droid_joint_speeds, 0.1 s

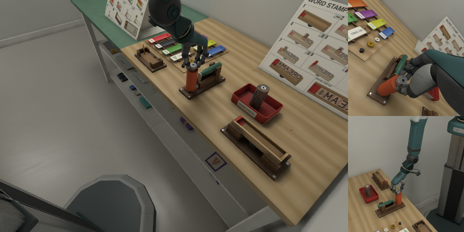R joints 28 71 101 -29 0, 539 -233 132, 0 0 -100, 88 -47 0, 20, tips 15 28 124, 24 64 125, 6 64 126. Torso joints 980. Base. Camera 44 -433 502, 55 31 -78, 48 -88 -1

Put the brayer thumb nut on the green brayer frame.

[0.00, 0.00, 0.00, 0.00, 0.00, 0.70, -0.015, -0.005, 0.000, 0.014, -0.006, 0.000, 0.013, 0.010, 0.001, 0.000, 0.000, 0.000, 0.00]
